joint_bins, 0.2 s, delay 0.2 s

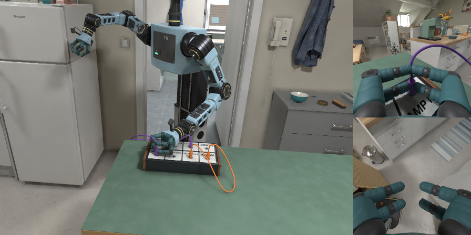R joints 40 107 -33 128 93 -58 113, 446 -375 1209, 54 8 -84, 14 -99 0, 24, tips 19 -20 109, 19 20 109, -19 20 109, -19 -20 109. L joints -38 2 13 110 15 12 84, 408 360 957, 97 22 -9, 22 -98 -3, 0, tips 19 5 107, 19 -6 108, -19 -11 108, -19 10 107. Torso joints 839. Base. Camera 943 1149 1534, -58 -71 -41, -79 62 5

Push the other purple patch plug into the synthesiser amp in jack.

129 130 126 128 129 130 127 55 128 128 128 128 128 128 128 128 128 128 128 128 127 127 128 129 128 128 127 0 128 131 131 128 124 133 128 124 133 128 132 132 128 128 128 128
